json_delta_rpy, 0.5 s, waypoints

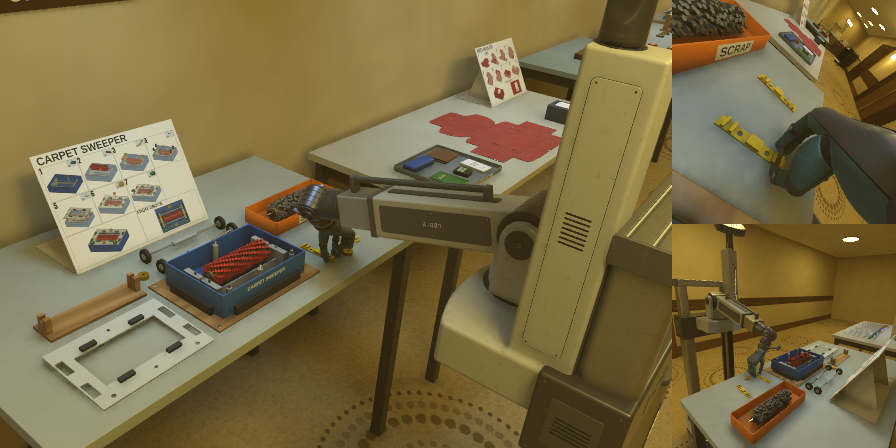R 600 -103 9, 0 0 -100, 1 -100 0, 25, tips 15 28 122, 24 68 123, 7 68 123, -9 31 78, -18 32 70. Base. Camera -285 1101 912, 52 -71 -48, -78 -62 8

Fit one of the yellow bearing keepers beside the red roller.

{"arm": {"position": {"x": 0.1, "y": 0.1, "z": 0.5}, "grip": 0.13, "thumb": {"thumb_x": 0.0, "thumb_y": 6.0, "thumb_z": 0.0}, "index": {"index_x": 0.0, "index_y": -7.0, "index_z": -0.9}, "middle": {"middle_x": 0.0, "middle_y": -5.6, "middle_z": 0.0}, "ring": {"ring_x": -0.1, "ring_y": 0.1, "ring_z": -0.2}, "little": {"little_x": 0.2, "little_y": 0.3, "little_z": 1.2}}, "base": {"forward": 0.0, "left": -0.2, "turn_left": 0.0}}
